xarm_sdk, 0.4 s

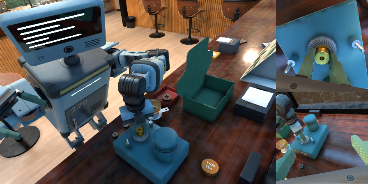R 344 -283 322, 77 49 -42, 51 -86 -7, 110. L 494 -15 118, 0 -1 -100, 53 85 -1, 26. Base. Camera 846 -325 650, -58 55 -60, 74 66 -12
right.set_servo_cartesian([344.1, -282.9, 322.0, -171.1, -64.7, 22.6])
right.set_gripper_position(850)
left.set_servo_cartesian([493.9, -15.2, 118.5, -179.7, 0.1, 147.9])
left.set_gripper_position(203)
base.move(0.0, 0.0, 0.0)

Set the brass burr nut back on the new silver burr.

right.set_servo_cartesian([344.1, -282.9, 322.1, -171.2, -64.7, 22.6])
left.set_servo_cartesian([494.4, -14.3, 117.4, -179.7, 0.1, 177.0])
left.set_gripper_position(319)
base.move(-0.1, 0.1, 0.0)
